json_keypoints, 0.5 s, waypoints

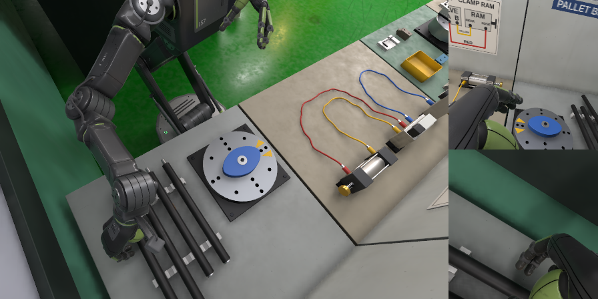R 475 -640 78, 20 13 -97, -17 -97 -16, 35, tips 15 22 124, 24 72 125, 6 72 125, -10 40 66, -21 39 60. L 306 -106 316, 21 -73 -65, -98 -17 -12, 96, tips 15 12 123, 21 -106 124, 4 -106 125, -13 -107 122, -28 -104 102. Base. Camera 609 -559 721, -23 38 -90, 73 68 10
{"right": {"points": [450.8, -655.6, 194.3, 480.1, -613.7, 82.3, 470.7, -667.1, 73.4], "thumb": [15.0, 22.0, 124.3], "index": [23.7, 71.9, 125.3], "middle": [6.0, 71.9, 125.0], "ring": [-9.9, 40.3, 66.1], "little": [-21.4, 39.0, 59.8]}, "left": {"points": [281.4, -18.7, 394.1, 249.8, -116.0, 308.6, 363.2, -95.9, 322.6], "thumb": [15.0, 12.0, 123.1], "index": [21.1, -105.7, 124.2], "middle": [4.0, -106.2, 125.3], "ring": [-12.6, -106.9, 121.5], "little": [-28.1, -104.4, 102.2]}, "base": [0.0, 0.0, 0.000]}

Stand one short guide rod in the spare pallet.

{"right": {"points": [465.0, -654.9, 150.9, 477.4, -609.3, 37.2, 466.1, -662.3, 28.0], "thumb": [15.1, 22.1, 124.5], "ring": [-9.9, 39.9, 65.4], "little": [-21.1, 39.3, 60.1]}, "left": {"points": [281.4, -18.9, 394.1, 249.7, -116.2, 308.7, 363.1, -96.2, 322.6]}, "base": [0.1, 0.1, 0.000]}
